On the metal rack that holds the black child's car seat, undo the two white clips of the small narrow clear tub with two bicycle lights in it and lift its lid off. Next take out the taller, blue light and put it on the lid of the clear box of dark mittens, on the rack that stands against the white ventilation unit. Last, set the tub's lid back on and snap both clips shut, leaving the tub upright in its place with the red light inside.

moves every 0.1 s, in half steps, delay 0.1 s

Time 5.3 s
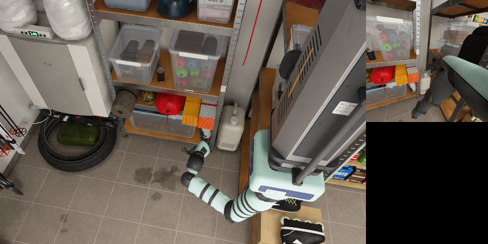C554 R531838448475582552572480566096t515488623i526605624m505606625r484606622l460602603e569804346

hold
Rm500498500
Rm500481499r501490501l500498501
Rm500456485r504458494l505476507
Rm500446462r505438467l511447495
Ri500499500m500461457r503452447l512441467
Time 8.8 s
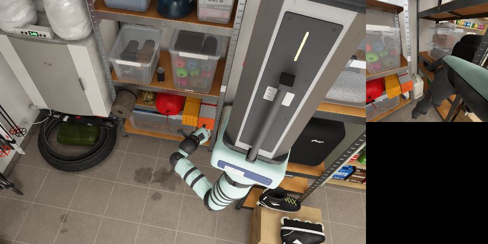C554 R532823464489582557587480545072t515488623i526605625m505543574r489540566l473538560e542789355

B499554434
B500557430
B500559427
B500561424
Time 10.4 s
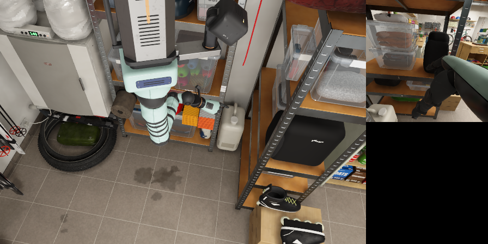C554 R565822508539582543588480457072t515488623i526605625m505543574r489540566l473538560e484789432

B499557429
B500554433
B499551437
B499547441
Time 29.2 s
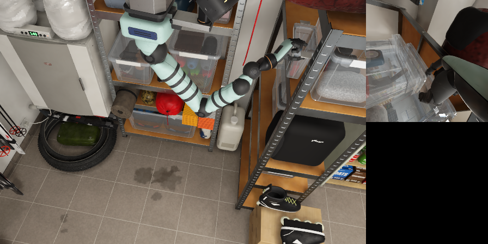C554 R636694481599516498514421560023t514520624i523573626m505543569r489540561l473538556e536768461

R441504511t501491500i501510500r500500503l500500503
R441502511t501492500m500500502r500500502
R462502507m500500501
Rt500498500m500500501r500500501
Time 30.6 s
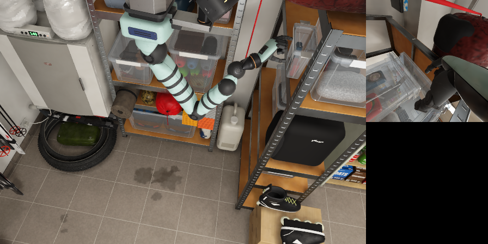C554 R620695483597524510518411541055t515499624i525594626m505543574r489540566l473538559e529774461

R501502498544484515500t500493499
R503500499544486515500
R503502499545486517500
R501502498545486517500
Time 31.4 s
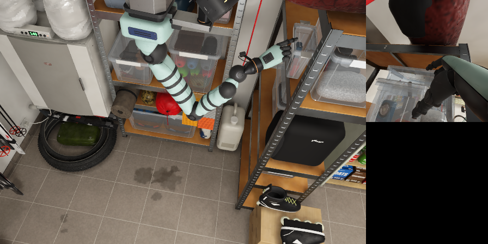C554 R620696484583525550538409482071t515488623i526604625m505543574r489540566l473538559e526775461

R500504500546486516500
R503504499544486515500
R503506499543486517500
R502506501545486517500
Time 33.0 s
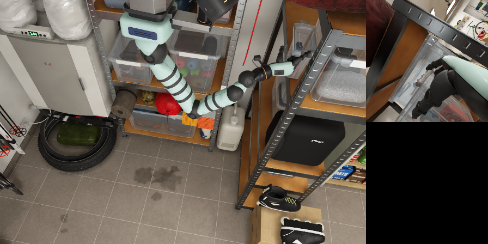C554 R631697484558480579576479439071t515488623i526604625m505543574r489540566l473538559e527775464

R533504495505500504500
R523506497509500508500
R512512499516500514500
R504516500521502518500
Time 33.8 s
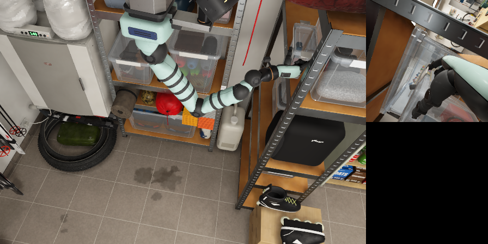C554 R639700482561476576577497437071t515488623i526604625m505543574r489540566l473538559e530773465

R495500502499504497500t500504501i499492501
R494500504t500508501i500497501
R496498505t500508501i500502500
R497498503498500499500t500507502i500493501
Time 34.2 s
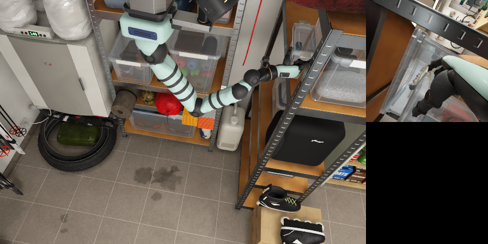C554 R638700483562475575576496435065t515491624i525600626m505543574r489540566l473538559e529774466

Rt500514503i498479503m500500497r500500497l500500498
R497498501t500526503i498473502
R497498501t500527501i498478500m500500497r500500497l500500497
R498498504t500516500i499489499m500500497r500500497
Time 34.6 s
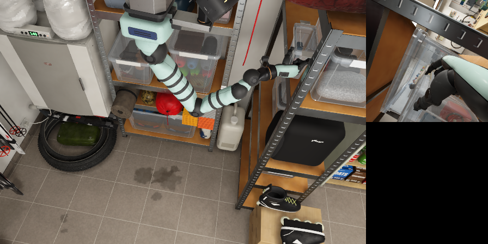C554 R637700483562476575576495436038t515509627i523581628m505543571r489540563l473538557e529774466

R498500504t500494498i501505498m500500503r500500503l500500503
R498500504t500489497i501512497
R497500503t500493497i501508497r500500504
Rt500496499i501509498
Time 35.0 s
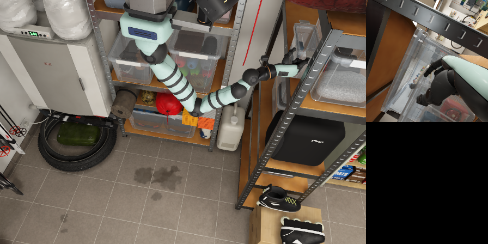C554 R637700484562476575576495436038t515510625i524581626m505543573r489540565l473537559e529775467

R498500499t500495500i501511499
R500500500t500492500i501514499
Rt500491500i502516499
Rt500490500i502516498
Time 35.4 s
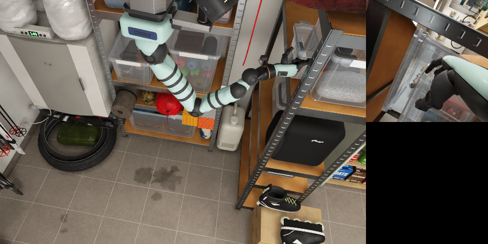C554 R636700484562476575576495435051t515503624i525593624m505543574r489540566l473538560e528775467

Ri501513498
Rt500496500
Ri500503499
Ri500499500
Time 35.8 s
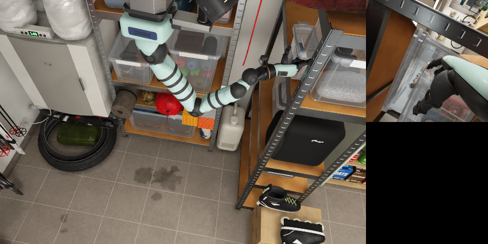C554 R636700484562476575576495435069t515493624i526609623m505543574r489540566l473538560e528775467

R497498501i500498501
R492498503i499497502
R485500504i499496502
R481500505i499494502
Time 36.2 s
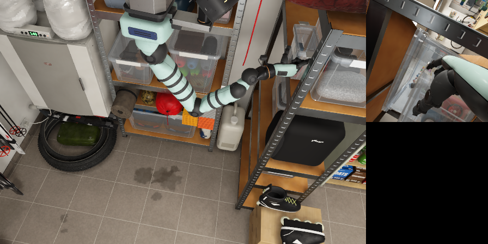C554 R636700484562476575576495435069t515492624i526607624m505543574r489540566l473538560e528775467

R481500505i499495501
R488504503i499496501
R495510502500500500500t500498500i500499500
R506508496501498503500t500496499i500503499
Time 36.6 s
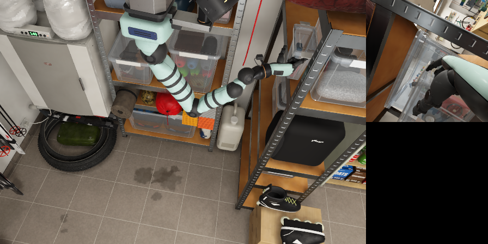C554 R632700485562476575576495435066t515492624i525601625m505543574r489540566l473538560e526777467

R516502489503496503500
R520498485503496503500i500503499
R519498486503498503500i500501500
R521496487503498503500
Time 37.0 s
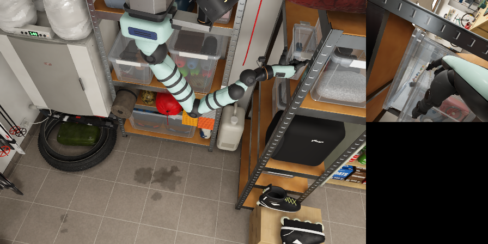C554 R634701483561476575577498437071t515488623i526604625m505543574r489540566l473538560e527775466

R519498486503496503500
R512498492
R503500497
hold
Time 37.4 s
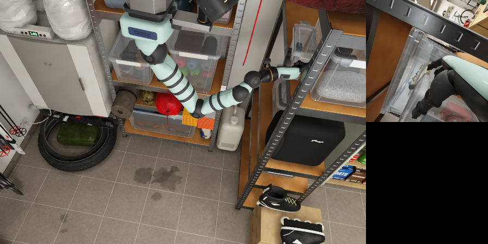C554 R638700481560476576579501438071t515488623i526604625m505543574r489540566l473538560e530773463

hold
hold
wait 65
R497498501497502497500t500504501i499497501
R495496502494504493500t500508501i499493501
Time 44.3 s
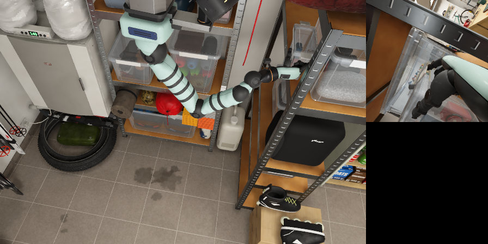C554 R638701481560476576579500438071t515488623i526604625m505543574r489540566l473538560e530773463

R494496504493504490500t500510501i499491501
R494496504491504490500t500504500i500501500
Rt500507502i500496501r500500499l500500499
Rt499517503i499485503m500500497r500500497l500500497
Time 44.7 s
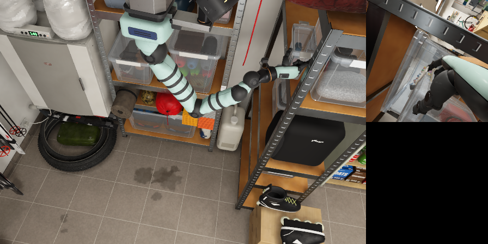C554 R637700482561476576577492436064t516493624i525601626m505543574r489540566l473538560e529774465

R500498500t500527502i498474502
Rt500528502i498476501m500500497r500500497l500500497
R497498501t500514499i499488499m500500497r500500497l500500498
Rt500505499i500495498m500500497r500500497l500500498
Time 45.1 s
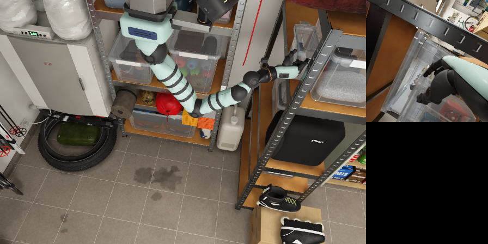C554 R637700481561476576576492436029t516517627i523577628m505543570r489540562l473538556e529774465

R498500504t499493497i500506497m500500504r500500504l500500504
R498500504t499494497i500504497
R497500503t499492499i501507498
R497498501t500493500i501510499
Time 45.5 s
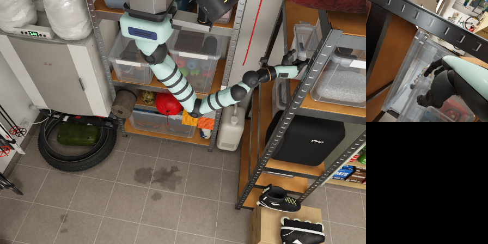C554 R636700482561476576576492436034t515512624i523579625m505543573r489540565l473537559e528775465

Rt500492500i501514499m500500501
Rt500491500i501517499
Rt500490501i502518499
Rt500489500i502518498
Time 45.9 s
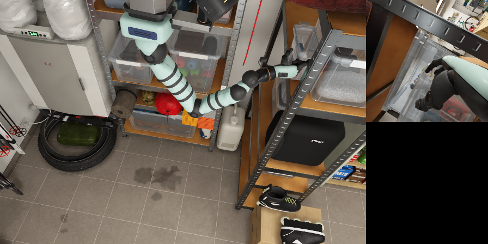C554 R636700482561476576576492436053t515502624i525595624m505543574r489540566l473538560e528775465

Ri501513498
hold
Ri500502499
Ri500499500
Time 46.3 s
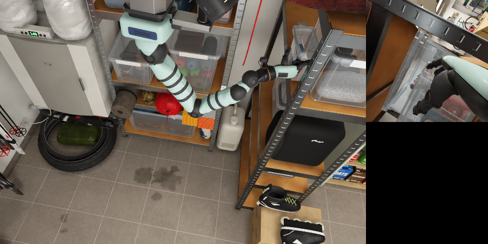C554 R636700482561476576576492436069t515493624i526609623m505543574r489540566l473538560e528775465

R499500502i500497501
R493500506i499496501
R487500510i499495502
R486500511i499495502
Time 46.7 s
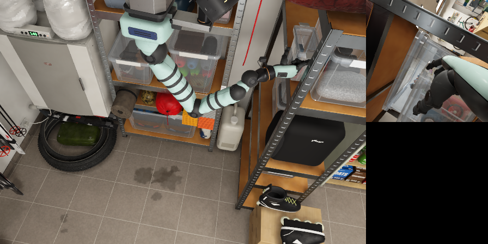C554 R635700483561476576576492436067t515493624i526605624m505543574r489540566l473538560e528775465

R487498514
R488502512i499495501
R489506510
R493512506i500497501
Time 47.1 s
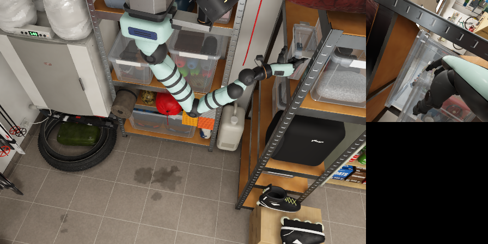C554 R632700486561476576576492436064t515493624i525600626m505543574r489540566l473538560e525777467

R499514502t500499500i500499501
R508508492503500503500t500496499i500503499
R515502485506498507500i500504498
R520496480506498507500
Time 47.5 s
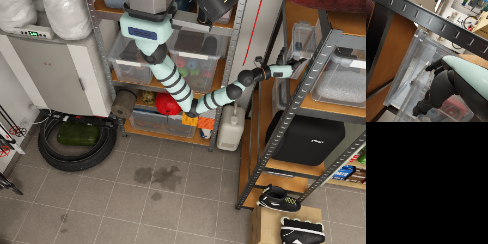C554 R633702484561476575577495436067t515490623i525600626m505543574r489540566l473538560e525777467

R520494480506498507500
R519494482506500507500
R516494483
R510492491492500494500
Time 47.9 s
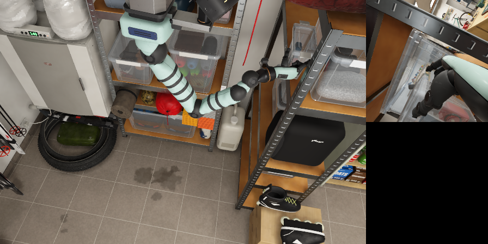C554 R637701481562476575577500436068t515489623i525600626m505543574r489540566l473538560e528774464

R504484495482500486500
R501482498479500482500
R501486498479502482500i501505498
R500492500488502488500t501500500i501506498
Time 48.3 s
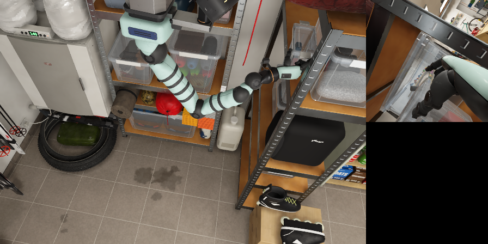C554 R637698480559479578576484437069t514488623i525600626m505543574r489540566l473538560e530773463

Ri501505498
R500500500i500503499
hold
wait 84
R486500503t500507502i500498501
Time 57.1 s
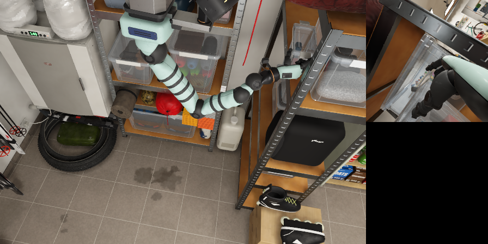C554 R637697480559479578575480437070t515488623i526603625m505543574r489540566l473538560e531773462

R473500506500502500500i500496501
R478502506i500496500
R489500504i500499500
R495504502507500505500t500509501i500495501m500500499r500500499l500500499
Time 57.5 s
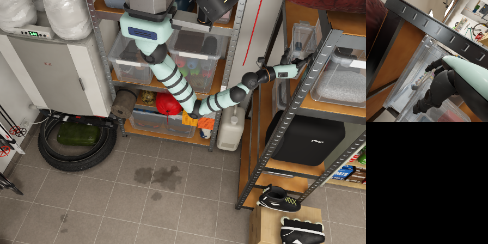C554 R633698481560479577575480437062t515495625i525598626m505543574r489540566l473538560e528775463

R495510502512498512500t499500500i500499500m500500499r500500501l500500499
R492516503520496515500t500504501i500495501r500500499
R493518501521496518500t500510501i499488501m500500497r500500497l500500498
R497516503512498512500t501516501i499483501l500500497
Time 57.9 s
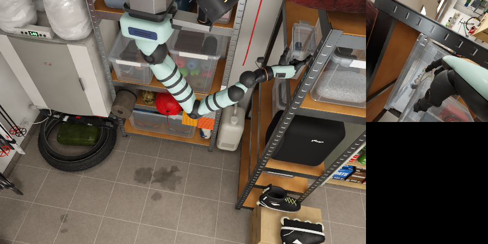C554 R632700481561476576577496437052t515502626i525594627m505543573r489540564l473538558e526776464

R502506501505500504500i499486501m500500497r500500497
R507502499t499487498i501512498m500500503r500500503l500500503
R512498497t499480497i502517497
R517498496t499486498i501513498
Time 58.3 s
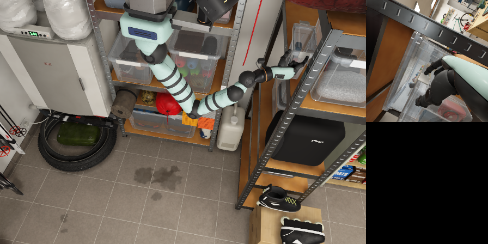C554 R633701481561476575577499437050t515503626i525592627m505543573r489540564l473537558e526776464

R518498499t500497499i500502499
R512498507498502499500i500498500
R505498513
R502500510
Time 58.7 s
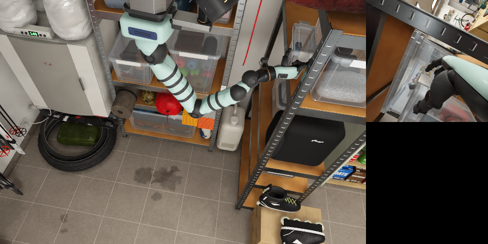C554 R636700482561476575577498436061t515495624i525598625m505544574r489540566l473538560e529774464

hold
hold
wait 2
R481498498
R460496498
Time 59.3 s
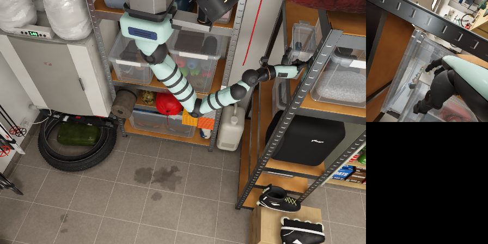C554 R635700482562476575577498436061t515495624i525597625m505544574r489540566l473538560e528775465

R439496504
R426496514499500497500t500503500i500496500
R426498515489504495500t500507500i499493500
R438496512479510493500t500510500i499490500
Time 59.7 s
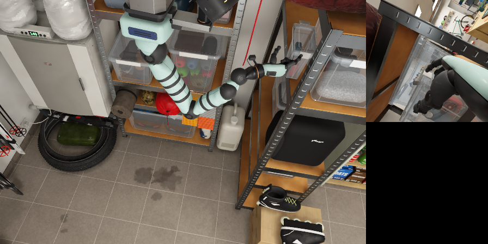C554 R620700484563478575576494435055t515499624i525593625m505544574r489540566l473538560e520779466

R465494504468516488500t500510500i499490500
R491494500457518483500t500510500i499490500
R503496499451520483500t500511500i499490500
R503496497451522483500t500505500i499495500
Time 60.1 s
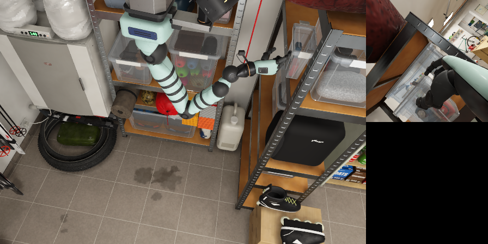C554 R616699484571493570564466431035t515512624i523580625m505544574r489540566l473538560e517781468

R503496497453524482500t500503500i500495500
R504496500453524482500
R503498499453522484500t500502500
R503498499451522483500t500503500
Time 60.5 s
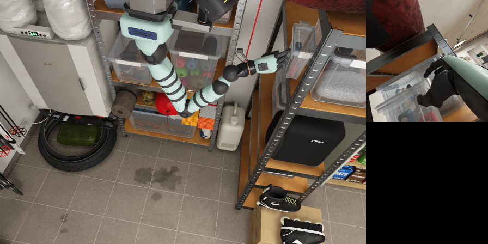C554 R617699484581504559549438438030t515515624i523576625m505544574r489540566l473538560e515782471

R503498499452524481500t500505500i499494500m500500499r500500499l500500499
R504498502453524482500t500500501i500500501m500500501r500499500
R504498500453522484500t500503500i500498500m500500501r500500501
R504498500451522483500t499500500i500503500r500500501
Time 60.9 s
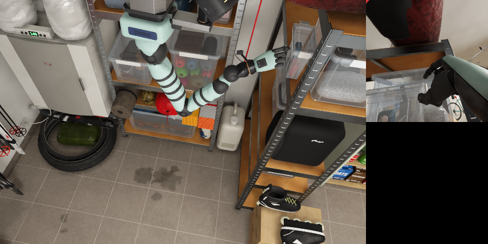C554 R618698483591511541529414459026t515517625i523573626m505543574r489540566l473538559e514783473

R504500500451524483500t500500499
R504502502453524484500t500499500i500502500m500500499l500500501
R504500500453522484500
R504500500453522482500
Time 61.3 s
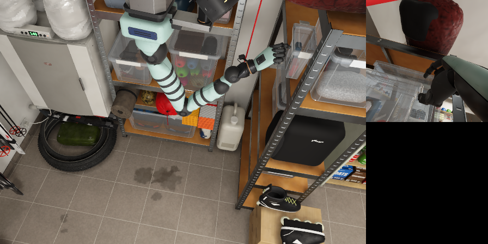C554 R619698482597510520513401490027t515518624i523575626m505544574r489540566l473538560e513783473

R504500500459518484500
R502502501468514488500
R501500498483508495500
hold
